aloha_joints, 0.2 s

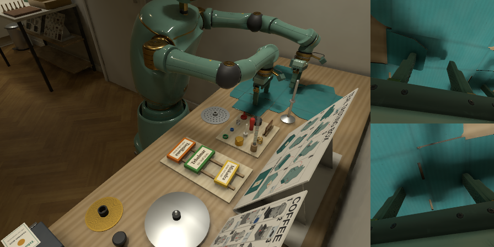R joints 109 16 -94 90 -125 102 -121, 565 -33 15, 1 0 -100, -28 -96 0, 110. L joints 110 10 -95 44 137 -99 46, 702 89 37, -8 -22 -97, -28 -93 23, 61. Torso joints 114. Base. Camera 625 -1055 666, -32 70 -63, 93 37 -6
[1.927, 0.177, -1.660, 0.763, 2.385, -1.734, 0.803, 0.55, 1.894, 0.283, -1.646, 1.577, -2.186, 1.787, -2.113, 1.00, 0.114, 0.000, 0.000, 0.000]

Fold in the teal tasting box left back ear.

[1.902, 0.170, -1.655, 0.740, 2.369, -1.715, 0.777, 0.55, 1.882, 0.282, -1.650, 1.572, -2.191, 1.775, -2.113, 1.00, 0.113, 0.000, 0.000, 0.000]
